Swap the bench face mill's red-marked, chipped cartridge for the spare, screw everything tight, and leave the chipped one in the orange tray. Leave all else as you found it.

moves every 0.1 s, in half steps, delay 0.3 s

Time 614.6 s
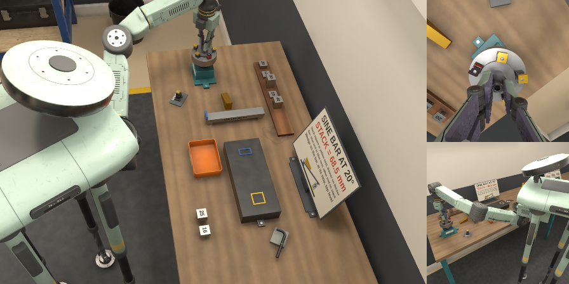C554 R512790577500600500407499537014e441748525

R502500500498394500500
R502498500500396500500e500498498
R502498500500396500500e500508502
R502498500500396500500
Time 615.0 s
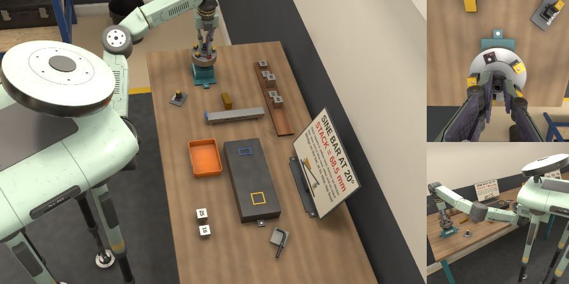C554 R512790577500600500408500462014e441747524

R500496500500396500500
R500496500500394500500
R500498500502418498500
R500500500500460500500
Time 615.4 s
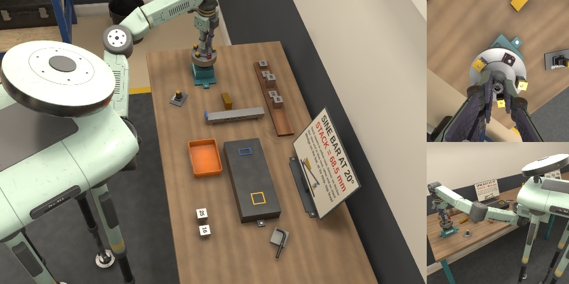C554 R512790577499600500460499408014e442746524

R500498500500490500500
hold
hold
R500500500
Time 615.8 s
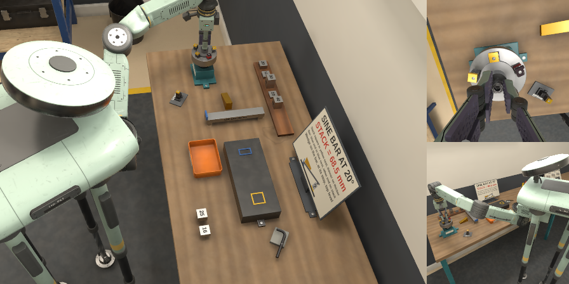C554 R512789577500600500507500400014e442744523

R500500500500500500519
hold
R500500500
hold
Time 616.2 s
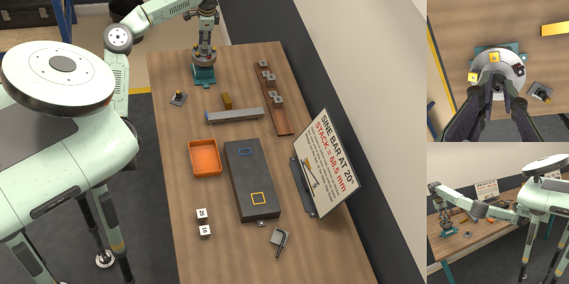C554 R512789577500600500507500400015e442744523

hold
hold
R500500500500504500500
R500500500500516500500
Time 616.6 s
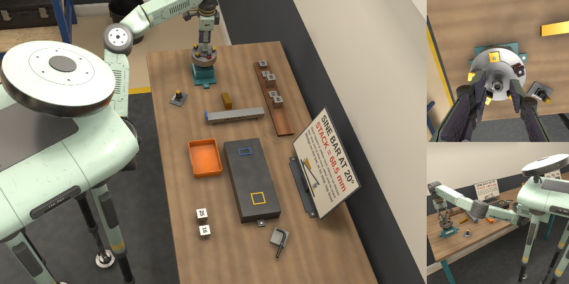C554 R512789577500600500507500400033e442744523

R500502500500526500500
R498510500500524500500
R498520500500516500500
R500522500500508500500
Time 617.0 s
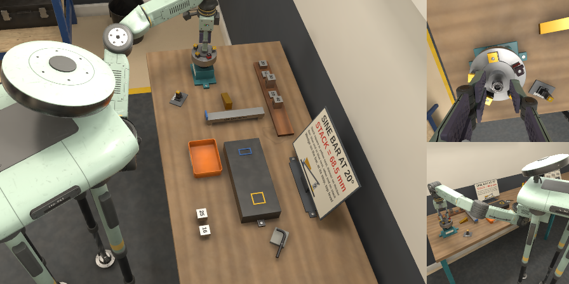C554 R512789577500600500496500400033e442745523

R502520500
R500512500
R500504500
R500500500
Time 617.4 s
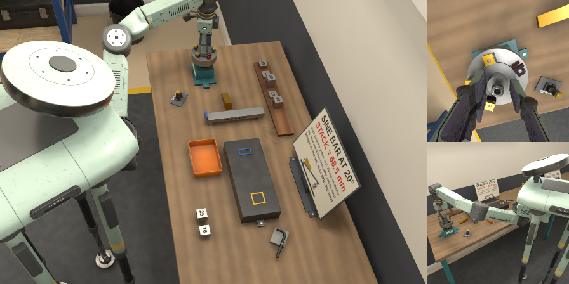C554 R512793577500600500489500401033e440747524

hold
R500500500500500500486
hold
hold
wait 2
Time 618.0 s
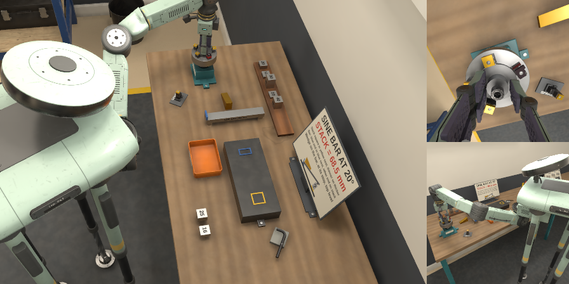C554 R512794577500600500489500401032e440747524

hold
R500500500500500500491
R500496500
R500490500
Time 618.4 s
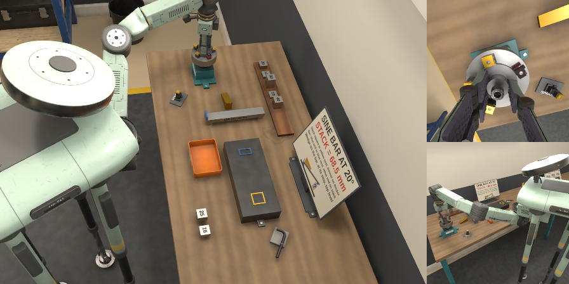C554 R512794577500600500489500401027e440747524

R500488500
R500490500
R500494500
R500494498
hold
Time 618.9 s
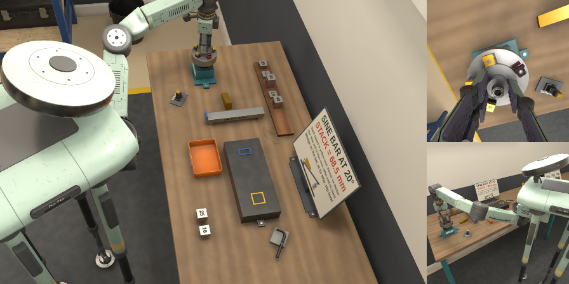C554 R512793577500600500489500401027e441746524

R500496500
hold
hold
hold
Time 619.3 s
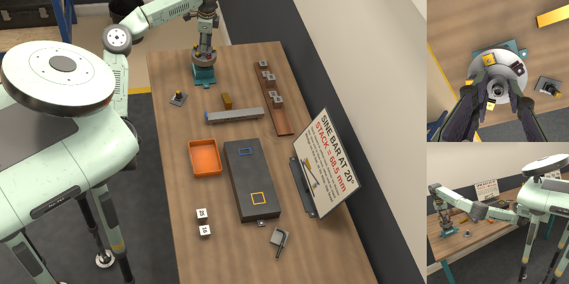C554 R512792577500600500489500401027e441746524

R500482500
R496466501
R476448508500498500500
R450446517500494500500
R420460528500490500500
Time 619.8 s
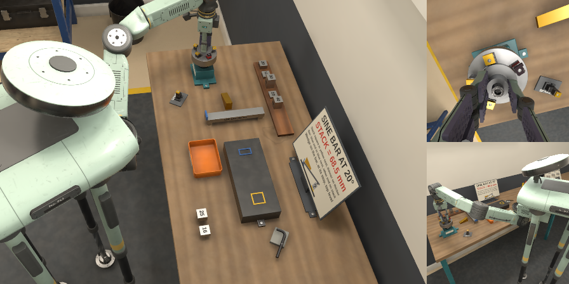C554 R512790577500600500489500401028e442745523

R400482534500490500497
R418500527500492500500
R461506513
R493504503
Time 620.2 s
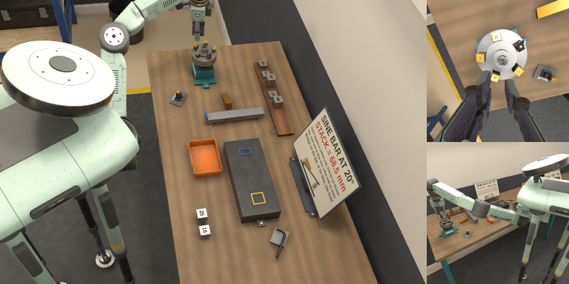C554 R499780582500600500494500400018e435742521

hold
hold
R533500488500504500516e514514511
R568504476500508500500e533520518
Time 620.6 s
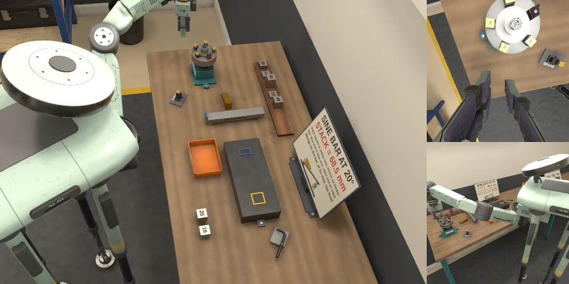C554 R491781585500600500496500400020e432742520

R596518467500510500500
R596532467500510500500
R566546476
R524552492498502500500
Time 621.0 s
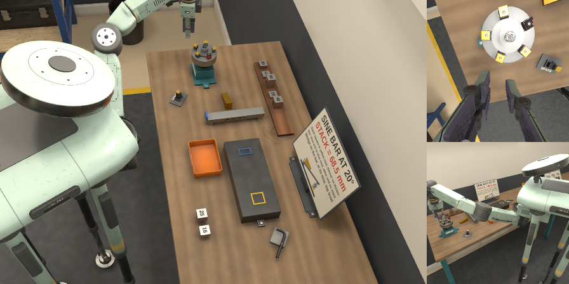C554 R501781581500600500492500400028e438745523

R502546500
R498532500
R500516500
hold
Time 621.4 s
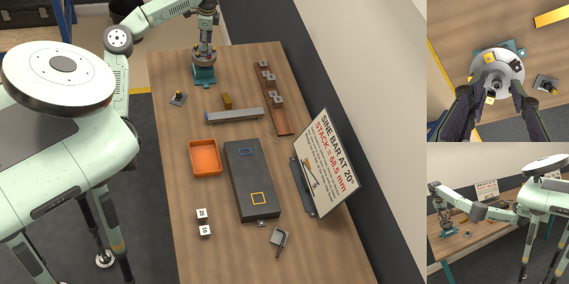C554 R512791577500600500489499401036e440749525

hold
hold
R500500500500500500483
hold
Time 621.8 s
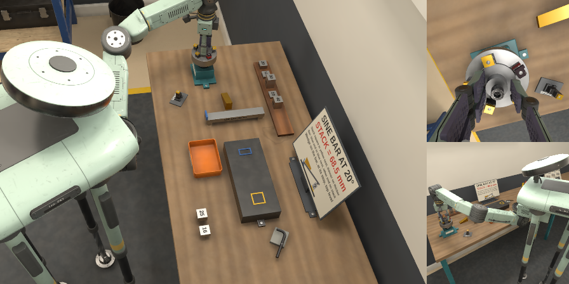C554 R512794577500600499489499401036e440750525

hold
hold
hold
hold
R500496500
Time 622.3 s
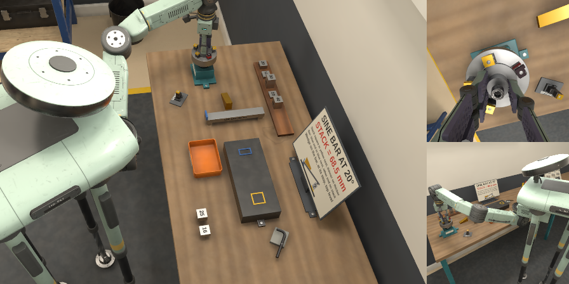C554 R512794577500600500489500401027e440750525

R500492500
R500488500
R500490498
R500492500
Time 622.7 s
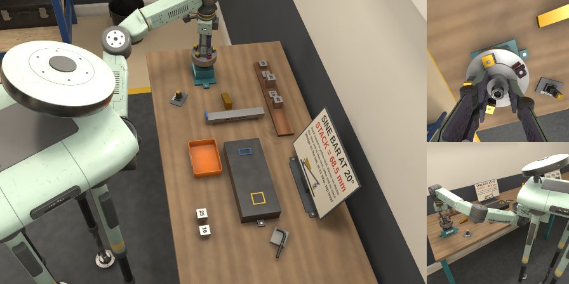C554 R512794577500600499489499401027e440749525

R500492500
hold
hold
hold
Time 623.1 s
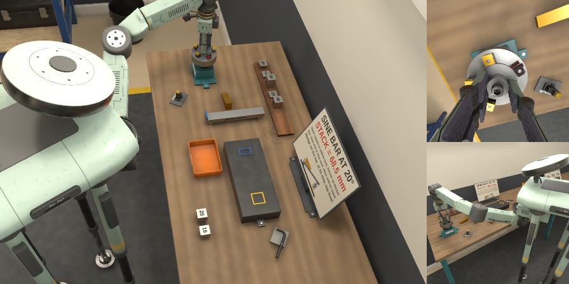C554 R512793577500600499489499401027e440749525

R500496500
hold
hold
hold
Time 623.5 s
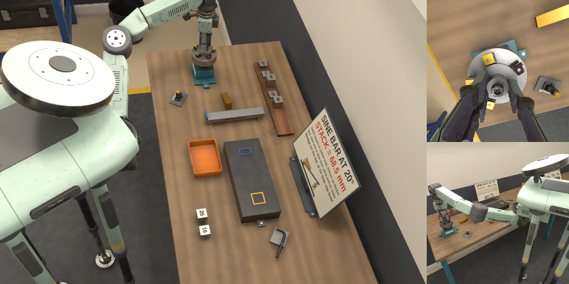C554 R512792577500600500489500401027e440749525

R500498500
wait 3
R500494498
R500492498
R500490500
R500488500
R500486500
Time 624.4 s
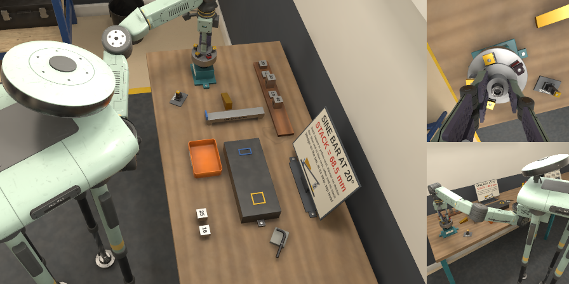C554 R512791577500600499489499401027e441748525

hold
R498494500
hold
hold
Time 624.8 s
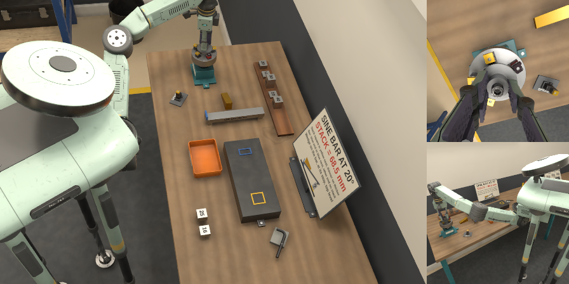C554 R512789577500600499489500401027e441747525

hold
R500482500
R494466501
R470456511502498500500
